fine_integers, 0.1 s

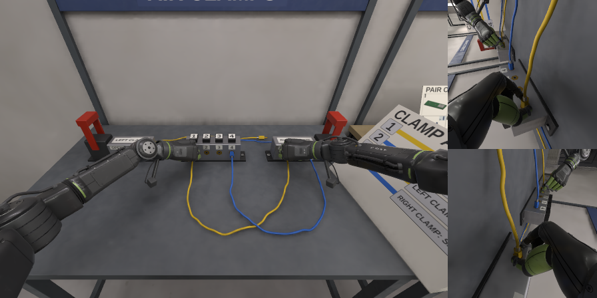R 706 -241 55, 81 2 -58, -3 100 -1, 6, tips 21 31 124, 17 60 125, 7 45 63, -10 43 56, -22 42 51. L 706 121 52, 81 -7 -58, 9 100 0, 4, tips 21 -35 123, 15 -64 126, 7 -45 63, -10 -43 56, -22 -42 50. Base. Head 0 37. Camera 110 -1 532, 79 0 -61, 0 -100 0
70600,-24130,5512,-397,21937,40,585,2143,3142,12387,1670,5961,12492,679,4493,6285,-977,4312,5617,-2201,4164,5069,70578,12093,5241,1041,21920,-467,432,2055,-3515,12326,1521,-6419,12578,700,-4475,6285,-983,-4310,5565,-2165,-4213,5037,0,0,0,-11,6506

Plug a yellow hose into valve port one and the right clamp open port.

70762,-24289,5726,-353,21918,-8,1706,1643,2442,12387,1470,6961,12492,679,4493,6685,-977,4312,6017,-2101,3864,5369,70543,12153,5368,1030,21927,-462,1538,1655,-2515,12426,1509,-6935,12496,700,-4175,6685,-983,-4010,5865,-2065,-4013,5537,-18,0,1,-19,6509
